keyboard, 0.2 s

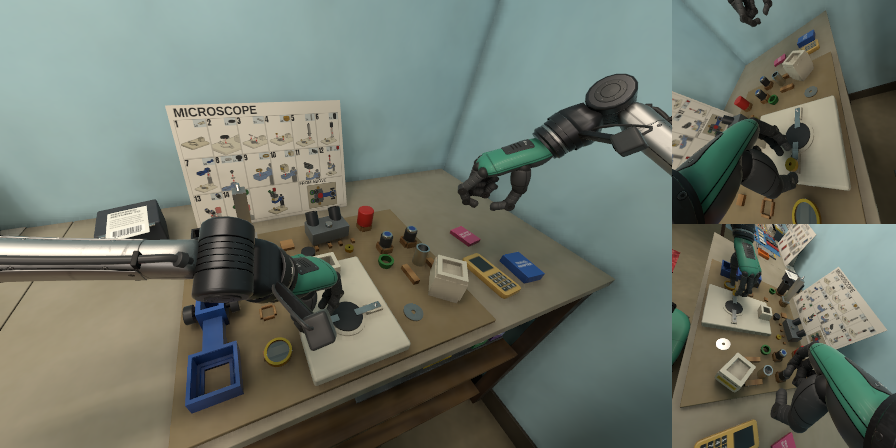R 292 258 403, 0 100 0, -97 0 23, 10, tips 18 30 106, 18 65 108, 6 44 74, -10 40 66, -21 39 59. L -13 368 237, 0 100 1, -64 1 -77, 32, tips 15 -23 125, 24 -70 125, 6 -70 125, -10 -41 66, -22 -40 59. Base. Head -14 26. Camera 440, 3 61 79, 100 -5 0

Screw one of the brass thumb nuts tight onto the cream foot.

R> x1
